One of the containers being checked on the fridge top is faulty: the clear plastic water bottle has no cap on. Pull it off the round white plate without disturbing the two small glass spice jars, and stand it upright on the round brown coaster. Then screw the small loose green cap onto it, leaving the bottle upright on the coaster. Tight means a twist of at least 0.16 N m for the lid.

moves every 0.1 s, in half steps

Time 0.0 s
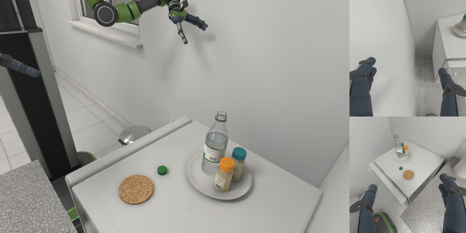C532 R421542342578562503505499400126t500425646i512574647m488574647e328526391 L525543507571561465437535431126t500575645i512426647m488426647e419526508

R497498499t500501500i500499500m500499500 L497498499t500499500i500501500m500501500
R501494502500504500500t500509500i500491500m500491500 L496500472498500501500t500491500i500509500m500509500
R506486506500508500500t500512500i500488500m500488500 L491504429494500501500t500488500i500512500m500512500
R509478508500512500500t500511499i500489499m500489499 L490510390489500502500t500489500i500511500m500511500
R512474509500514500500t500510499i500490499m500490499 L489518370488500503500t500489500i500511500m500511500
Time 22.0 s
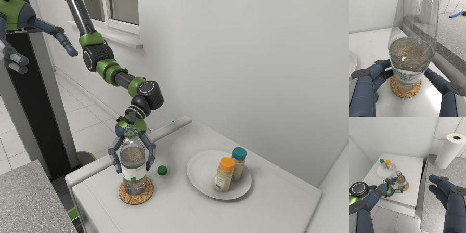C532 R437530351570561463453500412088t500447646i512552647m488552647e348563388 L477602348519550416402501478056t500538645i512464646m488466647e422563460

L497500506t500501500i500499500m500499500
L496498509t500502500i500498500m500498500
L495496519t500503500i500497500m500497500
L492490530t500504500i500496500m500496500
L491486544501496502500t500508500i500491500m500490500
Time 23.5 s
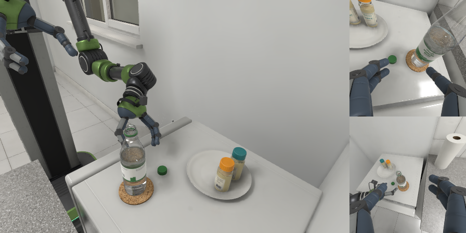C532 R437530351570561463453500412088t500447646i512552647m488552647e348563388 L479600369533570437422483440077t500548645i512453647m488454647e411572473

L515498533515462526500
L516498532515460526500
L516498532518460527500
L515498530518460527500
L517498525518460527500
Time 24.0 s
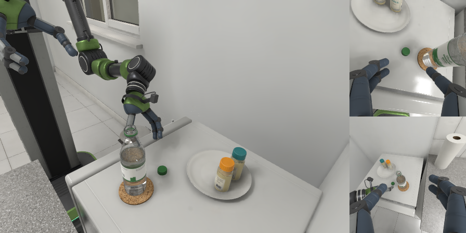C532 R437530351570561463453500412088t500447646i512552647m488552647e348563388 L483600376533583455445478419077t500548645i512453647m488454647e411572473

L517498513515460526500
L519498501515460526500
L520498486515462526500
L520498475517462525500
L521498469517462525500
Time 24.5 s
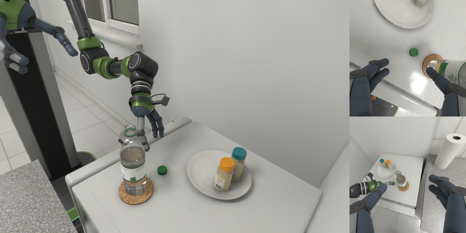C532 R437530351569561463453500412088t500447646i512552647m488552647e348563388 L487600375527593474474481405077t500548645i512453647m488454647e416569467

L522498466517460525500
L523498464516460528500
L523498464516460528500
L524498465515460526500
L522498466515462526500
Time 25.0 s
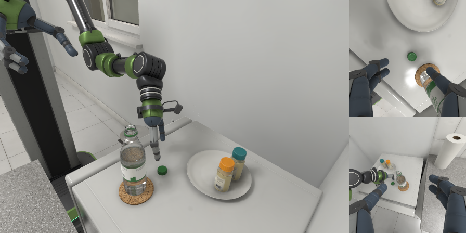C532 R437530350569561463453500412088t500447646i512552647m488552647e348563388 L492601368513599491504490401077t500548645i512453647m488454647e424560455

L522498466517462525500
L520498467516464523500
L515498478512474516500
L507496489505484509500
hold
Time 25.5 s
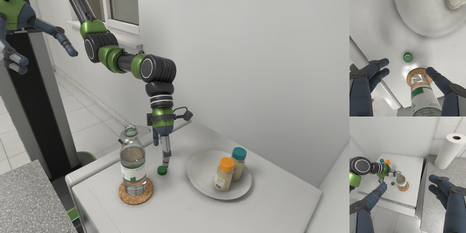C532 R437530350569561463453500412088t500447646i512552647m488552647e348563388 L495601363501600500524500403077t500548645i512453647m488454647e432548444

hold
hold
hold
hold
hold
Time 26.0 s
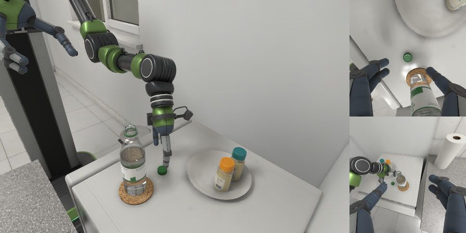C532 R437530351570561463453500412088t500447646i512552647m488552647e348563388 L495601363501600500525500403077t500548645i512453647m488454647e432548444

hold
L498532501t500491500i500508500m500508500
L497564499501500502500t500487500i500512500m500512500
L497586499t500488500i500512500m500512500
L497580499t500490500i500511500m500511500
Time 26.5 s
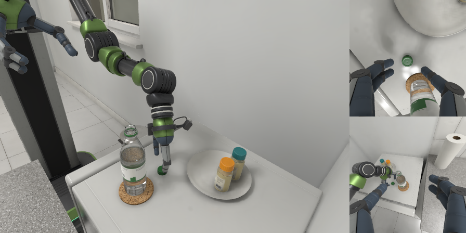C532 R437530351570561463453500412088t500447646i512552647m488552647e348563388 L495611362500600501525501403054t500536645i512464647m488465647e433547444

L497566499t500496500i500503500m500503500
L498550501t500498500i500503500m500503500
L497530502t500496499i500503499m500503499
Lt500491498i500508499m500508499
Lt500498500i500502500m500502500
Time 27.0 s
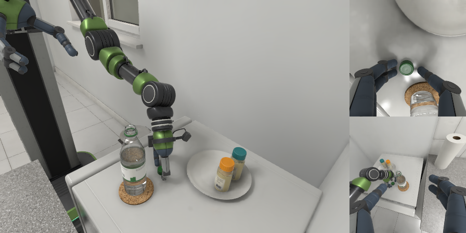C532 R437530351570561463453500412088t500447646i512552647m488552647e348563388 L495619362500600501525501403038t500527644i512472646m488472646e434545442

Lt500502501
Lm500498501
hold
Lt500496500i500504500m500504500
Lm500505500
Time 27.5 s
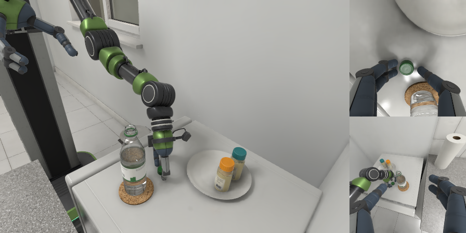C532 R437530351570561463453500412088t500447646i512552647m488552647e348563388 L495619362500600501525500403038t500528645i512473646m488473647e434545442

Li500505500
Lt500496500i500505500m500505500
Lt500496500i500504500m500505500
Lt500496500i500504500m500505500
Lt500496500i500504500m500505500
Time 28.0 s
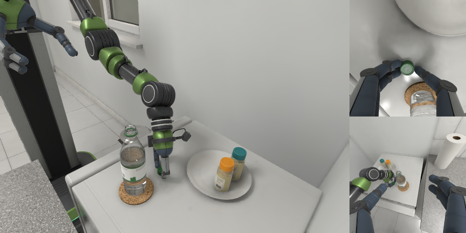C532 R437530351570561463453500412088t500447646i512552647m488552647e348563388 L495619362500600500525500403027t500523645i512479646m488479646e434545442

Lt500496500i500504500m500505500
Lt500500501i500501500m500501500
L498502504t500494498i500504498m500504498
Lt500488496i500509497m500509497
Lt500484494i500512496m500512496
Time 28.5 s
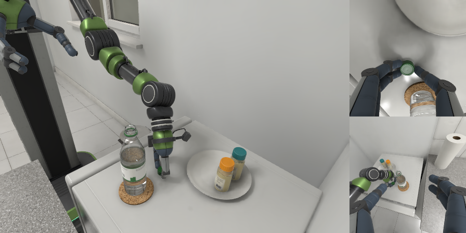C532 R437530350570561463453500412088t500447646i512552647m488552647e348563388 L495619362500600500525500403023t500521645i512480646m488481646e434545442

R505520501 L498486504
R521556504498500497500 L498460504500498500500m500512496
R535592505497500495500 L497430502
R542612505496500493500 L496408500
R545620506496500493500 L496396500500498500500
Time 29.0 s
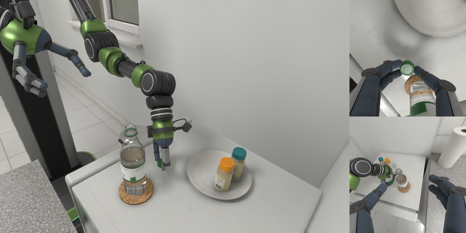C532 R443544351571559462453500412088t500447646i512552647m488552647e343567393 L495608362500600500526500403022t500521645i512481646m488481646e433547444

R545622506496500493500 L495392499
R545622506498500492500 L494388497500496500500
R545622506498500492500 L491384492500496500500
R546622508496500493500 L483384487500494500500
R547620510496500493500 L476384482
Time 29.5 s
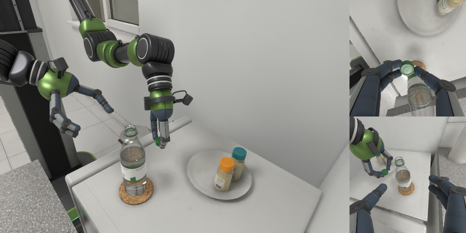C532 R453569352574555461453500412088t500447646i512552647m488552647e336571400 L493586360500600500529500404022t500521645i512481646m488481646e433546442

R546618508496500493500 L470386476501494502500
R548612507496500493500 L465388472
R551606500496500493500 L458394467501496502500
R554596494 L453398463500496500500
R555582487498500497500 L453408463
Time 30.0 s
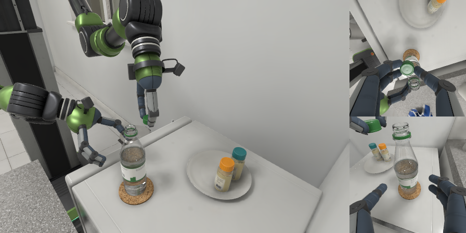C532 R464592352576551460453500412088t500447646i512552647m488552647e338571402 L486564354500600500531500405022t500521645i512481646m488481646e432540436

R556566481 L453422463500496500500
R551552477 L457440465
R549542476 L457460465
R537528481 L466476473
R522516490 L477490483
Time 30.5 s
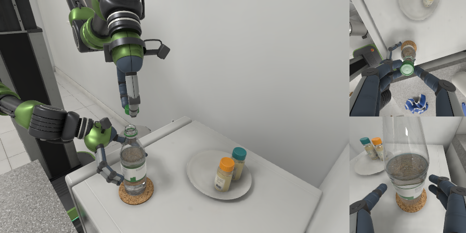C532 R475602347576550459453500412088t500447646i512552647m488552647e347566397 L478554346500600500533500406022t500521645i512481646m488481646e430535429

hold
hold
hold
hold
hold
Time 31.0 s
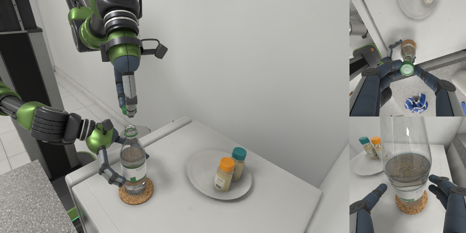C532 R475602347576550459453500412088t500447646i512552647m488552647e349565396 L477554346500600500533500406022t500521645i512481646m488481646e429535429

hold
R498496501
hold
hold
hold
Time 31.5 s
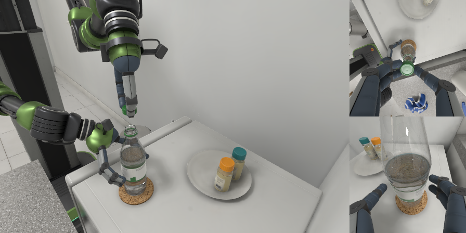C532 R475602347576550459453500412088t500447646i512552647m488552647e349565396 L477554346500600500533500406022t500521645i512481646m488481646e429535429

hold
R497498499t500504500i500495500m500495500 L497502499
R499498498 L497506499
R498498497t500504500i500495500m500495500 L496510498
Rt500504500i500495500m500495500 L496514498
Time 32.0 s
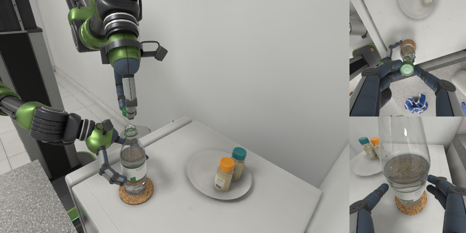C532 R475602347576550459453500412079t500451646i512547647m488547647e349565396 L477555345500600500533500406022t500521645i512481646m488481646e429535429

Rt500504500i500495500m500495500 L497514499
Rt500505500i500495500m500495500 L496512500
Rt500505500i500495500m500495500 L497510502
Rt500505500i500495500m500495500 L497510502
Rt500505500i500495500m500495500
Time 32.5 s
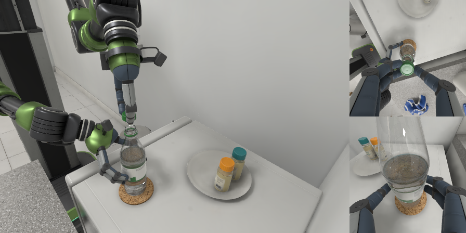C532 R475602346576550459453500412065t500458646i512540647m488540647e349565396 L477558345500600500533500406022t500521645i512481646m488481646e428536429

Rt500505500i500495500m500495500
Rt500505500i500495500m500495500
Rt500501500i500499500m500499500
Rt500506499i500495499m500496499
Rt500513498i500490499m500491499
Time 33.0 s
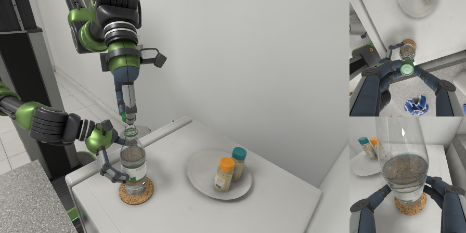C532 R475602346576550459453500412059t500461646i512537647m488537646e349565396 L477558345500600500533500406022t500521645i512481646m488481646e428536429

Rt500518496i500487498m500487498
Rt500516497i500487498
Rt500517497i500485498m500485498
hold
L498506501
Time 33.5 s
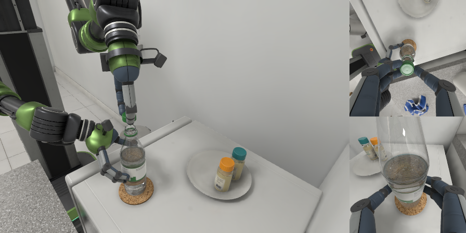C532 R475602346576550459453500412056t500463645i512537647m488536647e349565396 L477558345500600500533500406022t500521645i512481646m488481646e428536429

L498516501
L499526503
L499526503
L499524503
L498520501
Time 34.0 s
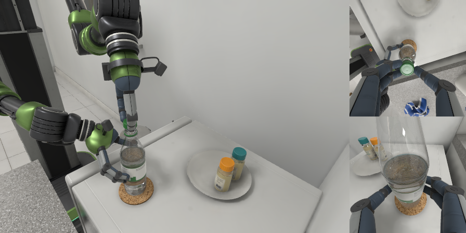C532 R475602346576550459453500412056t500463645i512536647m488536647e349565396 L477563345500600500533500406022t500521645i512481646m488481646e428538430

L497518502
L497518502
L497514502
hold
hold
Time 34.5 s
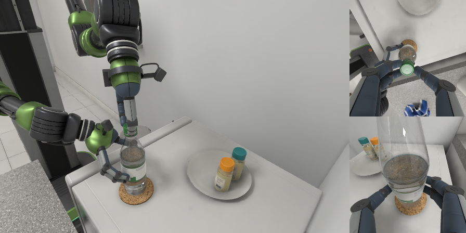C532 R475602346576550459453500412056t500463645i512537647m488536647e349565396 L477566345500600500533500406022t500520644i512481646m488481646e427539431

hold
L498504501500536500500
L498502501500572500500
L498502504500600500500
L499502503498612501500
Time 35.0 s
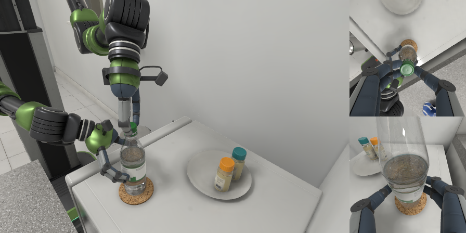C532 R475602346576550459453500412056t500463645i512536647m488536647e349565396 L477566345500600501496501400022t500520644i512481646m488481646e430537431

L498502501498616501500
L497502502498618501500
L497502502498618501500
L497500502498612501500
L495500503498582504500
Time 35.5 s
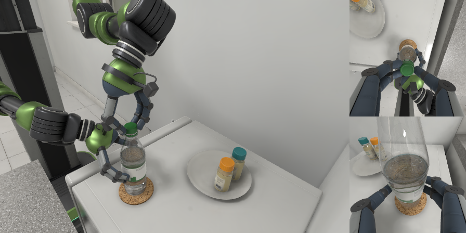C532 R475602346576550459453500412056t500463645i512537647m488536647e349565396 L477566345501600501426501433022t500520644i512481646m488481646e437523427

L495500503
hold
hold
L498500504500502500500
hold
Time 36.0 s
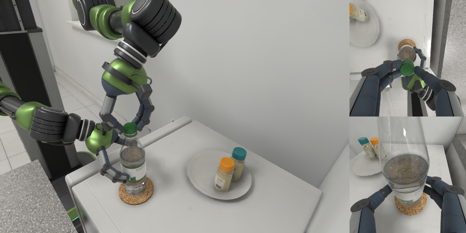C532 R475602346576550459453500412056t500463645i512537647m488536647e349565396 L477566345500600500418500443022t500520644i512481646m488481646e439517425

L498500504500498500500t500493498i500506498m500506498
L498502504500496500500t500499500i500501500m500501500
L498502504500494500500t500501500i500499500m500499500
L498502504500492500500t500503500i500497500m500497500
L498502501500470500500t500504500i500496500m500496500
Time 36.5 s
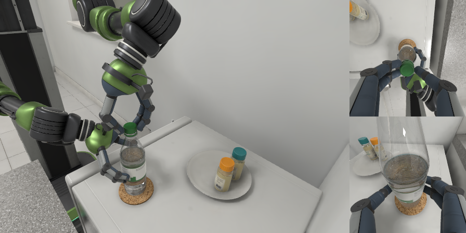C532 R475602346576550459453500412056t500463645i512537647m488536647e349565396 L477567345500600500420500440027t500523645i512478646m488479646e439518425

L498500501500430500500t500503500
L499498503500396500500t500501500
L498498504500374500500t500501500i500498500m500498500
L497496502499368498500m500498500
L496498500499364498500t500501500
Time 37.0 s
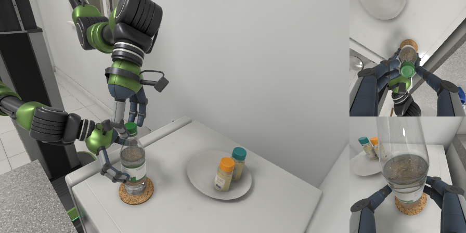C532 R475602347576550459453500412056t500463645i512537647m488536647e349565396 L477567345500600501482501402034t500526645i512475646m488475646e433533430

L496496500497388499500t500501500
L497498499497428499500
hold
hold
hold
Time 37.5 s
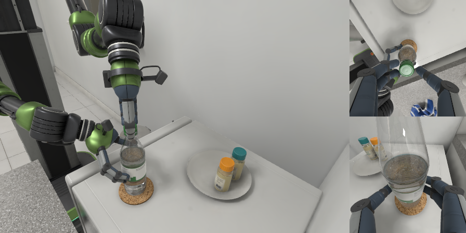C532 R475602346576550459453500412056t500463645i512537647m488536647e349565396 L477567345500600500523500403035t500526645i512475646m488475646e428539431

hold
L498498504500494500500t500497500i500503500m500504500
L498498504500488500500t500496500i500504500
L498498501500486500500m500504500
L498498501500488500500t500496500i500504500m500504500
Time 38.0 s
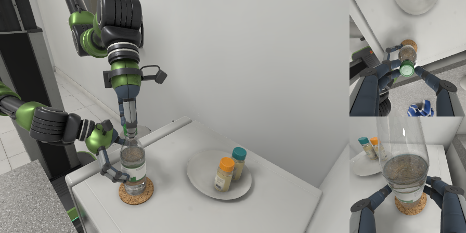C532 R475602346576550459453500412056t500463645i512537647m488536647e349565396 L477567345500600500529500404027t500523645i512478646m488478646e428539431

L498498501500490500500i500504500m500504500
L497498502500498500500i500502500m500502500
L497498502500530500500t500489496i500509497m500509497
L497498502500568500500t500480491i500515494m500515494
L499498503500596500500
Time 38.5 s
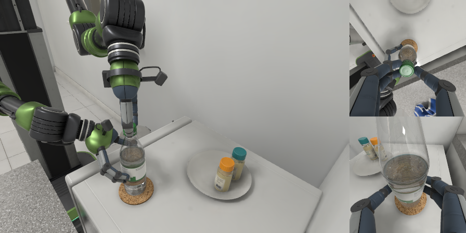C532 R475602346576550459453500412056t500463645i512536647m488536647e349565396 L477567345500600501511501401022t500520644i512480646m488481646e428538431

L499496503498610501500t500482493i500515495m500515495
L498496501498614501500
L497496502498616501500
L497496502498616501500t500483494
L497494502497610502500
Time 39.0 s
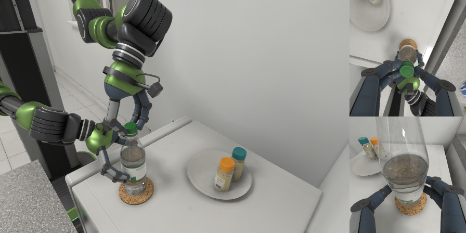C532 R475602346576550459453500412056t500463645i512536647m488536647e349565396 L477567345500600501436501423022t500520644i512481646m488481646e436527428

L495494503497580502500
hold
Lt500484494i500513496m500514495
hold
L498494504500502500500t500485494i500512496m500513495
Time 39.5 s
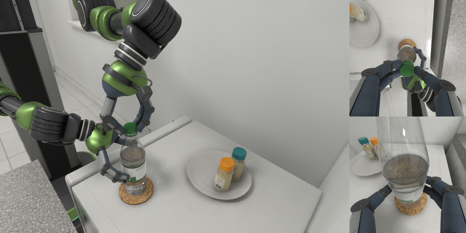C532 R475602346576550459453500412056t500463645i512536647m488536647e349565396 L477567345500600500418500443022t500520644i512480646m488481646e439517425

Lt500485495m500513496
hold
hold
L497496502499496498500t500492497i500506498m500507498
L497494502499494498500t500500499i500501500m500500499
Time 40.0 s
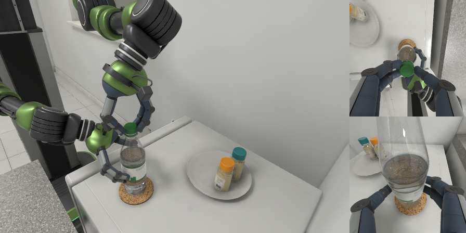C532 R475602346576550459453500412056t500463645i512536647m488536647e349565396 L477567345500600500418500443023t500520645i512480646m488480646e439517425

L497494502500492500500t500501500i500499500m500499500
L498494504500484500500t500502500i500497500m500497500
L498496504500452500500t500503500i500496500m500497500
L498498504500414500500
L498500504500384500500
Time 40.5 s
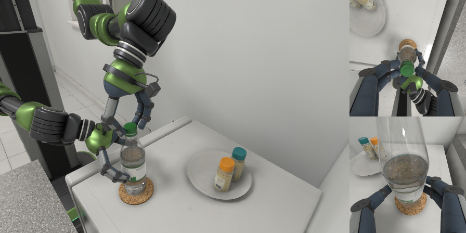C532 R475602346576550459453500412056t500463645i512536647m488536647e349565396 L477567345500600501440501420031t500524645i512476646m488477646e437524427

L497498502500370500500t500501500m500498500
L497498502499366498500t500502500i500499500
L496498500497372499500t500502501i500499500m500498500
L497498499497406499500i500499500
hold
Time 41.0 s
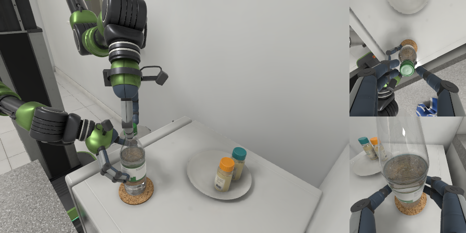C532 R475602346576550459453500412056t500463645i512536647m488536647e349565396 L477567345500600500518500402035t500527646i512475647m488474646e429538431

hold
L498498501500494500500
L497498502
hold
hold
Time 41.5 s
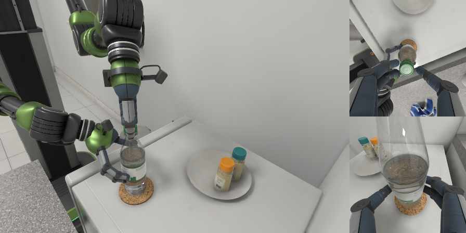C532 R475602346576550459453500412056t500463645i512536647m488536647e349565396 L477567345500600500524500403035t500527646i512474647m488474646e428539431

L499498503500494500500t500495500i500505500m500505500
L499498503500490500500
L499498503500488500500t500495500i500505500
L497498502500488500500t500496500i500504500m500505500
L497498502500490500500t500495498i500504499m500503499
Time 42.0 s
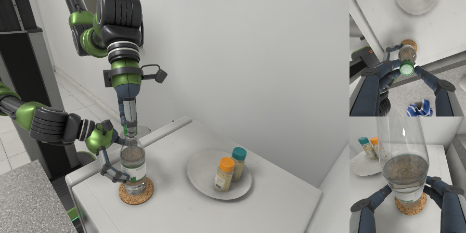C532 R475602346576550459453500412056t500463645i512536647m488536647e349565396 L477567345499600500530500405025t500522646i512479647m488479647e428539431

L497498502500496500500t500488495i500509497m500509497
L498498501500530500500t500483493i500513496m500512496
L497498502500568500500t500485494i500511496m500511496
L499498503499596498500t500485495i500513496m500512497
L499498503499610498500
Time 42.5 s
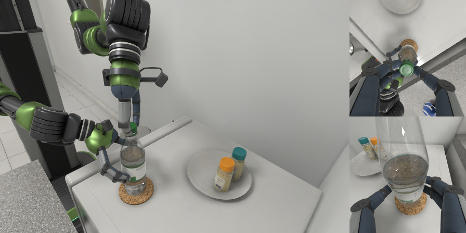C532 R475602346576550459453500412056t500463645i512536647m488536647e349565396 L477567345500600501496501400022t500520645i512480646m488480646e430537431

L498496501498614501500
L497496502498616501500
L497496502498616501500
L497496502498610501500t500487495i500511496m500510496
L497496502498580501500m500509497
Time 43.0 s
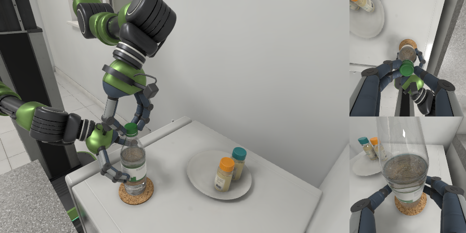C532 R475602346576550459453500412056t500463645i512536647m488536647e349565396 L477567345500600501425501433022t500520645i512480646m488481646e437523427

Lt500488496
L495496503t500490497i500509498m500508498
L496496505498504501500i500509497
hold
Lm500508497
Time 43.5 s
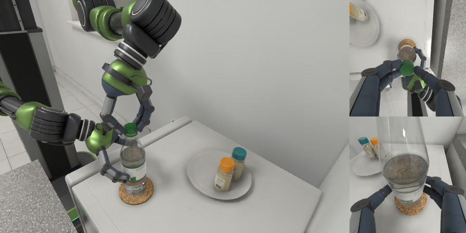C532 R475602346576550459453500412056t500463645i512536647m488536647e349565396 L476567345500600500418500443023t500520645i512480646m488480646e439517425

hold
hold
hold
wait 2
L498496504500498500500t500495499i500504499m500504499
L498496504500496500500t500501500i500501500m500501500
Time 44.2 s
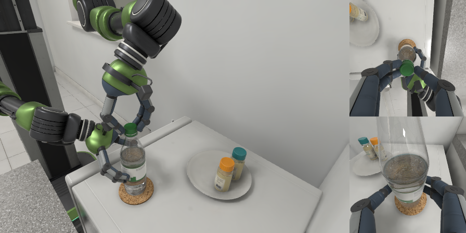C532 R475602346576550459453500412056t500463645i512536647m488536647e349565396 L477567345500600500418500442024t500521645i512480646m488480646e439517425

L498496504500492500500t500501500i500499500m500499500
L498498504500484500500t500502500i500497500m500497500
L497498502502450499500t500503500i500496500m500496500
L498498501502412499500i500496500m500496500
L497498502500382500500t500503500
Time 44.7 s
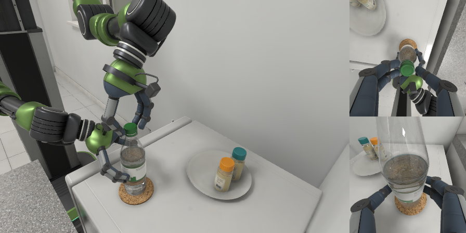C532 R475602346576550459453500412056t500463645i512536647m488536647e349565396 L477567345500600501440501420032t500525646i512475647m488476646e437524427

L497498502499368498500
L497498502497364499500m500499500
L496498500497370499500t500501500
L497498499497404499500
L497496499
